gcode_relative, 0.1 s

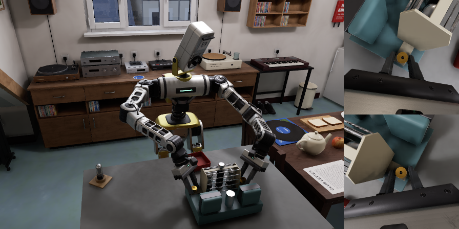R 635 -99 76, 38 32 -87, 65 -76 0, 33. L 626 139 75, 18 -46 -87, -94 -35 0, 32. Base. Camera 1403 -371 856, -86 20 -47, 21 98 1

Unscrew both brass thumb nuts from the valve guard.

T1 G91 G1 X-0.8 Y0.1 Z0.1 A-0.4 B0.0 C-1.0 S33.1
T2 G91 G1 X0.3 Y-0.3 Z0.5 A0.0 B0.1 C-0.4 S32.2
